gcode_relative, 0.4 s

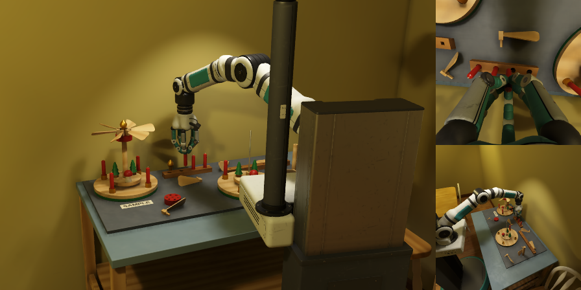R 704 290 118, -1 -1 -100, 58 82 -2, 9, tips 0 -12 146, 11 -3 147, 8 10 146, -8 11 146, -12 -4 147. Base. Camera -1111 563 772, 92 -20 -33, -21 -98 2

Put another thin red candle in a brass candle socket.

G91 G1 X-31.2 Y-93.0 Z15.9 A-1.2 B4.4 C-0.9 S0.0
